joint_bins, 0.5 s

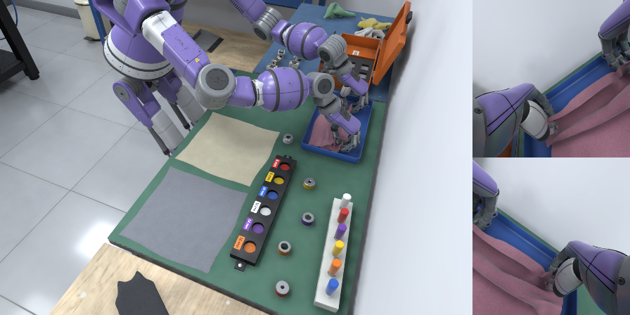R joints 82 21 -67 66 31 -59 49, 662 -97 18, 1 0 -100, 100 0 1, 3, tips 16 41 122, 21 58 124, 4 61 124, -12 59 122. L joints 68 10 -37 68 12 -67 32, 656 85 18, 1 0 -100, -100 0 -1, 8, tips 16 -39 122, 21 -60 124, 4 -64 124, -13 -61 122. Torso joints 437. Base. Camera 649 -899 731, -27 63 -73, 92 39 0

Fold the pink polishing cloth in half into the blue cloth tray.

127 129 128 131 127 127 129 0 128 130 127 128 126 127 128 127 127 128 127 128 127 129 129 131 130 126 128 0 128 126 127 128 130 128 128 130 127 128 131 128 128 128 128 128
